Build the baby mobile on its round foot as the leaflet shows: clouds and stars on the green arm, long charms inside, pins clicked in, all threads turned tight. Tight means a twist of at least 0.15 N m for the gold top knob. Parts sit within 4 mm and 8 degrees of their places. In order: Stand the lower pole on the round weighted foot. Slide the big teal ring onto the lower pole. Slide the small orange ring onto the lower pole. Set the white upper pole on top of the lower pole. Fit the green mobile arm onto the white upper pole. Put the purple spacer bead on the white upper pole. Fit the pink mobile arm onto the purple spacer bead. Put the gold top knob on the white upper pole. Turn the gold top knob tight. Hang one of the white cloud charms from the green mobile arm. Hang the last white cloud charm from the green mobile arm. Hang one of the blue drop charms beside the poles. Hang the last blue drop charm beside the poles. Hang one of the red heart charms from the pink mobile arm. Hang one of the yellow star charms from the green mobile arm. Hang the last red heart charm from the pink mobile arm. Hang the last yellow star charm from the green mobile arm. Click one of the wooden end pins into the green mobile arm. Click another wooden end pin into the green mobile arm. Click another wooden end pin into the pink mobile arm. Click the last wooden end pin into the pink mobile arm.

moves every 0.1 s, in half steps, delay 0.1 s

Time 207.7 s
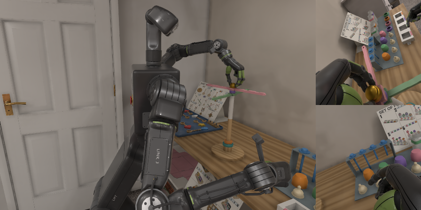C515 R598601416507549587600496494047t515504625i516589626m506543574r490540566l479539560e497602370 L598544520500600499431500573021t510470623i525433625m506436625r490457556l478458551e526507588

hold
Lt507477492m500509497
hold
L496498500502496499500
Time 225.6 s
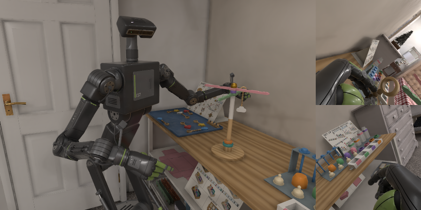C515 R504601419566549557567496426047t515504625i516589626m506543574r490540566l479539560e401602456 L633569565462506408408496538005t515465625i524446626m507445625r490458556l478459551e556582604

L488494464
hold
hold
hold
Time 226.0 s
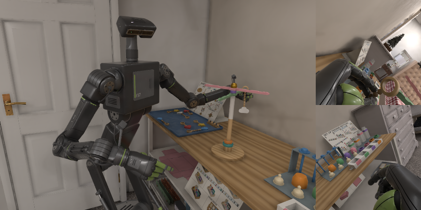C515 R504601419566549557567496426047t515504625i516589626m506543574r490540566l479539560e401602456 L631568559460501408408499540005t515465625i524446626m507445625r490458556l478459551e557585598

hold
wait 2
L496498500
hold
hold
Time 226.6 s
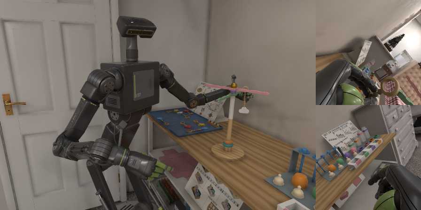C515 R504601419566549557567496426047t515504625i516589626m506543574r490540566l479539560e401602456 L632568559460501408408499540005t515465625i524446626m507445625r490458556l478459551e556585598

hold
L488494485500498504500
L480492471501498508500
L475494469503498507500
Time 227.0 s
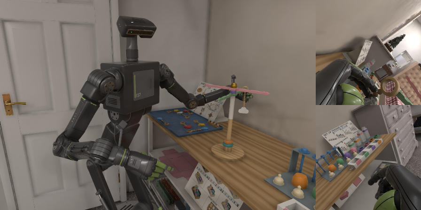C515 R504601419566549557567496426047t515504625i516589626m506543574r490540566l479539560e401602456 L630568557461500408408496539005t515465625i524446626m507445625r490458556l478459551e555587598

L473494470
L467496466
L461498460
L458498454
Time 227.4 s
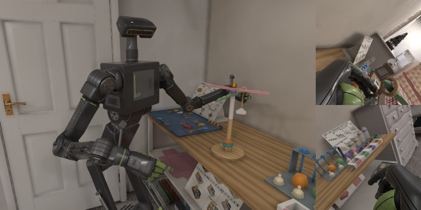C515 R504601419566549557567496426047t515504625i516589626m506543574r490540566l479539560e401602456 L624567550462500407408493538005t515465625i524446626m507445625r490458556l478459551e550592597

L458496452
L456496453
L459500456
L470504467
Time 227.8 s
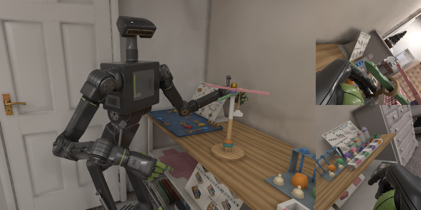C515 R504601419566549557567496426047t515504625i516589626m506543574r490540566l479539560e401602456 L615567539462500407408494538005t515465625i524446626m507445625r490458556l478459551e543598594

L482508481
L491506493
hold
hold
